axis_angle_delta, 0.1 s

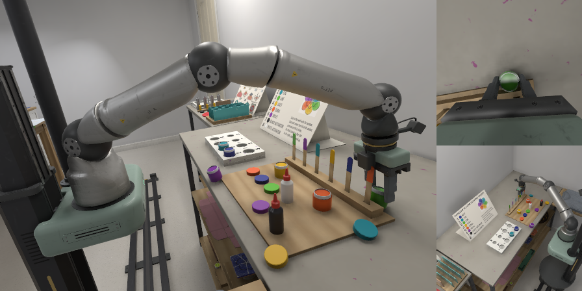R 698 -293 39, 11 -3 -99, -10 -99 2, 43. Base. Camera 208 -686 383, 24 91 -33, 95 -29 -11

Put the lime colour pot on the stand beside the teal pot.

position: -0.1 0.1 1.5; gripper: 3.0
base: 0.0 0.0 0.0
